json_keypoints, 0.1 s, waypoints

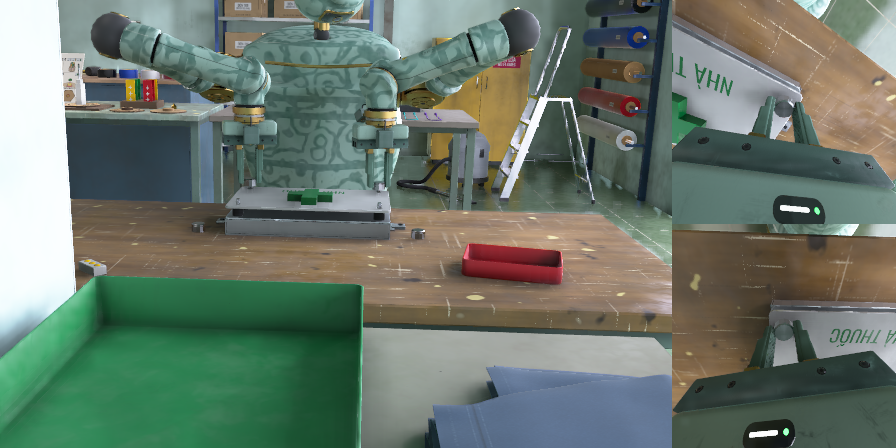R 350 -136 83, -1 0 -100, -25 97 0, 26. L 349 141 81, 0 1 -100, -26 97 0, 26. Base. Camera 1954 113 377, -97 -4 -24, -4 100 2
{"right": {"points": [350.8, -135.8, 202.6, 355.8, -157.9, 82.6, 344.1, -113.5, 82.7]}, "left": {"points": [348.3, 140.3, 201.5, 342.7, 163.0, 81.6, 354.7, 118.8, 81.4]}, "base": [0.0, 0.0, 0.000]}

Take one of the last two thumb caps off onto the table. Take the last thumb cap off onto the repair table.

{"right": {"points": [351.5, -145.5, 222.6, 352.8, -155.4, 102.6, 347.9, -136.0, 102.7]}, "left": {"points": [357.9, 150.8, 221.5, 358.8, 161.3, 101.5, 357.7, 141.3, 101.4]}}
